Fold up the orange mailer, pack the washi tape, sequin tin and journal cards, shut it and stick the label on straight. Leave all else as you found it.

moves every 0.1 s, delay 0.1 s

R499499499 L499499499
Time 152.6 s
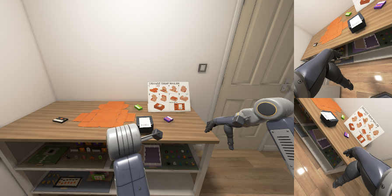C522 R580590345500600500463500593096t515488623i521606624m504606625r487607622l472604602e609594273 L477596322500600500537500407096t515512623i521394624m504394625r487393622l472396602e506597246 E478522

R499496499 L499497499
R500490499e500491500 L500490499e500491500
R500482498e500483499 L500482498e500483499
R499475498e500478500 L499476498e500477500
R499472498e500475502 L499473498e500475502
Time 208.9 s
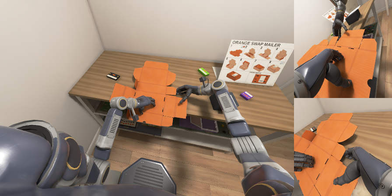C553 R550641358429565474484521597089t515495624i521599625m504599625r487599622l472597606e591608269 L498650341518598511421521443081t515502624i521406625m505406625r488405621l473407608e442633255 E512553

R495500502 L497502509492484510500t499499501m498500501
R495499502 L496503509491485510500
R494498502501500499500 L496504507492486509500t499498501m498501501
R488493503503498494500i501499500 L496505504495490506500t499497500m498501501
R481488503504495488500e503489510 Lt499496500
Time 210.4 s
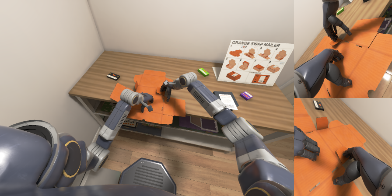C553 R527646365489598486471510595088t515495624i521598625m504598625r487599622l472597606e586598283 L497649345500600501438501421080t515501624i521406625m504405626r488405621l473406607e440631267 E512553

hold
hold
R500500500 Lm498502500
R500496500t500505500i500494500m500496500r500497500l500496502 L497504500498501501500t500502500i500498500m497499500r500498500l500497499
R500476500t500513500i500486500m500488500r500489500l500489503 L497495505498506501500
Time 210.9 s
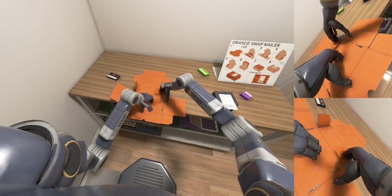C553 R527645365490599486471510595086t516496624i521597625m504598625r487598622l472596606e586598283 L497649344500600501438501422081t515501624i521405625m504405625r488405621l473406607e440631267 E512553

R500456500500499500500i500486500m500488500r500489500l500489503 L496485510498513502500e488490532
R500459502502493499500t499512500i500487500m500488500r500489500l500488501 L497486513499522501500m501499500
R500473504505487497500t499512500i500487500m500488500r500489500l500493499 L496495514499527500500l500499500
R501488507507481496500t500511500i500487500m500488500r500488500 L496500514499529499500m502499500
R502497510509477496500t500510500i500488500m500488500r500488500l500493499 L495501515500529499500
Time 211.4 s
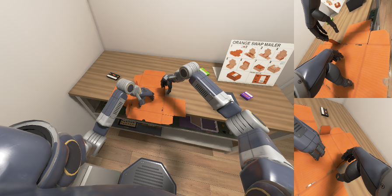C553 R528629367496600492454505589045t515516624i521574625m504577625r487579622l473578609e588592286 L495645351499600499412498453084t515503624i521404625m503404626r488403621l473404606e434625283 E512553

R503502510510476495500t500509500i500496500m500489500r500488500l500490500e499495504 L495501515501529500500
R503502510510476495500t500509500i500496500m500495500r500494500l500496500 L496502514501528500500
R504501510510475495500t500503500m500496500r500495500l500496500 L497506511500523499500
R503501509510475495500i500500501m500499500 L498511507500517499500
R504502509510475495500t501506498i500497499m500497499 L499513503500509500500
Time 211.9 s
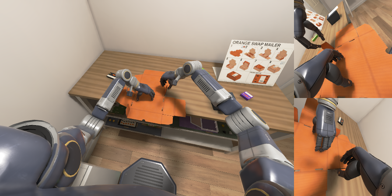C553 R530631374505599510419498559027t515525625i521567625m504567626r487567622l473570609e586590288 L493648358499600500400499497084t515503624i521404625m504403626r488403621l473404607e432616296 E512553

R503502509509476496500t500502500i500499500m500499500 L500513500
R503505508508478496500t500506499i500496499m500498499
R503510508507481496500t501510498i500494499m500497499 L499511498
R502520505505489497500t500499500i500501500m500501500
R501526502 Lt500499500
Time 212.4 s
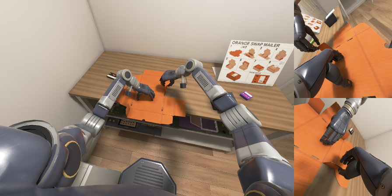C553 R532635379505597525404498527014t516534623i521562624m504564624r487567622l473569609e582590291 L494649360501600501400501500084t515504624i521404625m504405624r488403621l473404607e432616297 E512553

R501519500 Lm500497501
R500506500500500500500 Lt500498500m499497502
hold
Lm499496502
Rt500502500i500497500m500496500r500495500l500496500 Lt500497501
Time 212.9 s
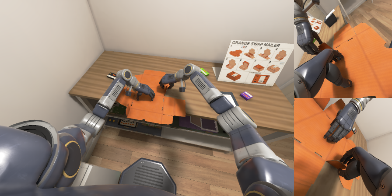C553 R532640379505596526404498526024t515528624i521566625m504566625r487567622l473569609e581592290 L494649360501600501400501500084t515504624i521404625m504405625r488403621l473404607e432616297 E512553

Rt500503500i500496500r500494500l500495500 Lm499496502
Rm500495500r500494500l500495500
Rt500503500i500496500m500495500r500494500l500495500
Ri500496500m500495500r500494500l500495500 Lm499495502
Rt500503500i500496500m500495500r500494499l500495500
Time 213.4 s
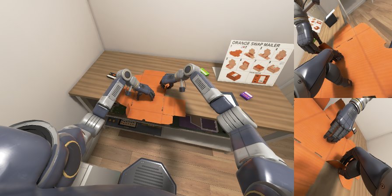C553 R532640379505596526404498526013t515532624i521561625m504559625r487557622l473561609e581592291 L494649360501600501400501500084t515503625i521404625m504405625r488403621l473404607e432616297 E512553

Ri500496500m500495500r500494499l500494500 L499511498
Rt500503500i500496500m500495500r500495500l500495500
Rt500503500i500496500m500495500l500495500 Lm498495501
Rt500504500i500496500m500496500
Ri500495500 Lm498494501
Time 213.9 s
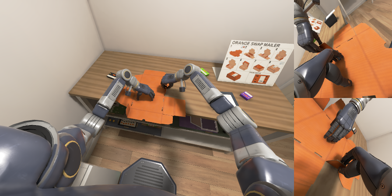C553 R532640379505596526404498526003t515535624i521555625m504552626r487551622l472554610e581592291 L494649360501600501400501500084t515503625i521404625m504404625r488403621l473404607e432616297 E512553

Rt499500500i500498500m500499499r500498500l500498500 Lt500498500
Rt500505499i500499499m500498499r500497500l500497500
Rt501510497i500498498m500497498
R500500499t501513496i500496498m500496498
R500497494503500500500t501511496e510501494
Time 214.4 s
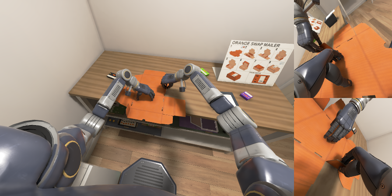C553 R532640379505596526404498526000t515538624i521552624m504553626r487548622l472550609e581592290 L494649360501600501400501500084t515503624i521404625m504404625r488403621l473404607e432616297 E512553

R499494489506500499500i499495498m501494497r500499500l500499500e516506487 Lm498494501
R498493486508500498500m501493497e517510484
R497493484509500498500
R496494483509499498500m500494498
R496495483509499499500 Lm498494501
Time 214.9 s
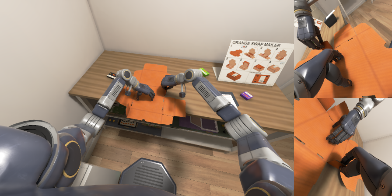C553 R531636373509591540403498526000t514538624i520552624m504552626r487547622l472549609e589597282 L494649359501600501400501500084t515503624i521404625m505404625r488403621l473404607e432616297 E512553

R496496483509500499500
R496498482509500498500 Lm497494501
R496500481509500498500t503511497m501494497
R496502482509500498500
R496505482509500498500
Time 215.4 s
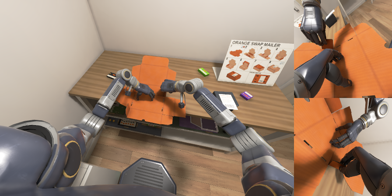C553 R529635365511582556403496525000t514538624i520551624m504552626r487547622l472549609e593605271 L494649359501600501400501500084t515502624i521404625m504403625r488403621l473404607e432616297 E512553

R496507482508500498500t504512496m501493497
R496508482507500499500 Lm497494501
R496510483506500499500
R497510483505500499500e497513479 Lt501499500
R497510483504500499500
